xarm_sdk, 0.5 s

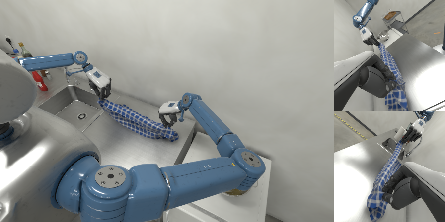R 684 -124 241, 1 1 -100, 0 100 1, 0, tips 21 47 175, 35 66 177, 11 68 177, -14 61 79, -31 60 72. L 644 334 302, 0 0 -100, 0 100 0, 0, tips 23 -50 175, 34 -66 177, 8 -63 174, -14 -61 79, -31 -60 72. Camera -10 -437 1149, 63 29 -72, 45 -89 3
right.set_servo_cartesian([683.6, -124.3, 241.1, 179.3, 0.8, -179.8])
right.set_gripper_position(0)
right.move_thumb(21.2, 47.3, 175.2)
right.move_index(34.7, 66.2, 176.7)
right.move_middle(11.1, 67.9, 176.9)
right.move_ring(-14.1, 60.8, 79.3)
right.move_little(-31.2, 59.5, 72.1)
left.set_servo_cartesian([644.1, 333.6, 302.2, -179.8, 0.1, -179.8])
left.set_gripper_position(0)
left.move_thumb(23.4, -49.7, 174.9)
left.move_index(34.4, -66.4, 176.9)
left.move_middle(7.6, -63.1, 174.5)
left.move_ring(-14.1, -60.8, 79.4)
left.move_little(-31.2, -59.8, 72.3)

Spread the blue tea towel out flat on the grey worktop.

right.set_servo_cartesian([627.2, -122.2, 184.9, 179.2, 0.5, -179.7])
right.move_thumb(24.9, 76.9, 164.5)
right.move_index(29.0, 53.6, 170.9)
right.move_middle(7.3, 55.5, 169.4)
right.move_ring(-14.3, 60.8, 79.3)
right.move_little(-30.7, 59.5, 72.1)
left.set_servo_cartesian([580.3, 329.9, 230.9, -179.7, -0.1, -179.9])
left.move_thumb(25.1, -75.9, 164.7)
left.move_index(29.0, -53.5, 171.4)
left.move_middle(6.7, -54.0, 168.7)
left.move_ring(-14.3, -61.1, 79.1)
left.move_little(-30.2, -59.0, 72.2)
